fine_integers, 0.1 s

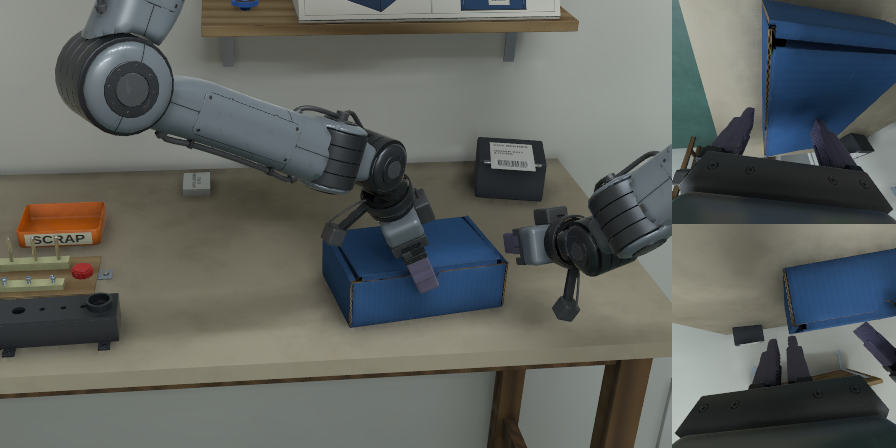R 124 -140 104, 88 13 -47, -14 99 0, 14. L 128 8 86, 26 -41 -87, 96 5 26, 80. Base. Camera -969 351 746, 87 -18 -47, -19 -98 2
12376,-13957,10361,-1457,20522,947,1392,12757,754,8572,18740,18632,-1441,7999,0,0,0

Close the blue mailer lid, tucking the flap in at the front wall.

11568,-15477,11702,-1455,20528,913,1392,12486,672,7638,18775,18680,-1521,7951,-9,12,-1
